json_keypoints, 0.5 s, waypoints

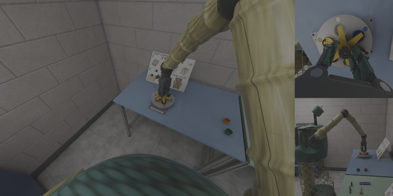R 743 111 903, 1 0 -100, 78 -63 0, 44. Camera 126 27 1466, 66 24 -71, 34 -94 0
{"arm": {"points": [741.9, 110.6, 1023.3, 717.7, 130.6, 903.2, 767.6, 90.5, 903.5]}}

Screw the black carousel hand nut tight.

{"arm": {"points": [742.1, 108.6, 1023.1, 711.2, 104.1, 903.0, 774.3, 114.1, 903.3]}}
